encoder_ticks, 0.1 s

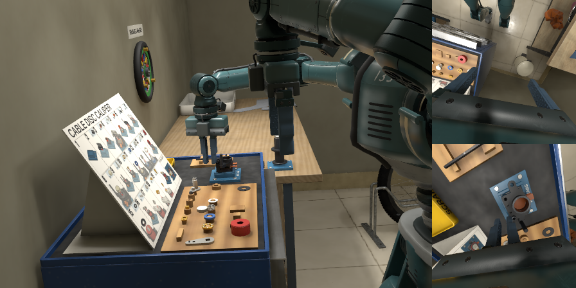R joints 88 69 -89 96 89 -89 -47, 458 -393 62, 0 0 -100, -96 29 0, 13. L joints 132 51 -98 120 -55 98 -110, 326 183 263, 0 0 -100, 0 100 0, 110. Torso joints 463. Base. Camera 419 953 466, 1 -97 -26, -100 1 -8
3047,2831,1040,3136,3062,1031,1518,13,3548,2623,934,3414,1424,3164,799,110,463,0,0,2048

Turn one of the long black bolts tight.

3045,2843,1041,3139,3062,1031,1510,13,3548,2622,934,3414,1424,3164,800,110,463,0,0,2048
